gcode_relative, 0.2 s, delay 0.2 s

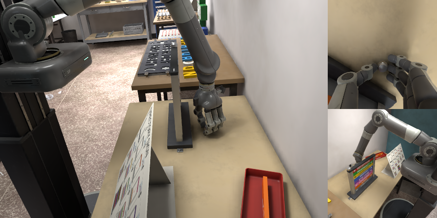R 582 205 24, 0 0 -100, 68 -73 0, 27, tips 0 -25 176, 30 22 178, 0 24 178, -30 23 178. Base. Camera 607 -716 623, -19 86 -48, 98 17 -9

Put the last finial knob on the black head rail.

G91 G1 X0.1 Y0.0 Z23.6 A0.0 B0.0 C0.5 S9.9
M100 (index) 0.0 -1.0 -0.6
M100 (middle) 0.0 -2.0 -1.3
M100 (ring) 0.0 -2.1 -0.6
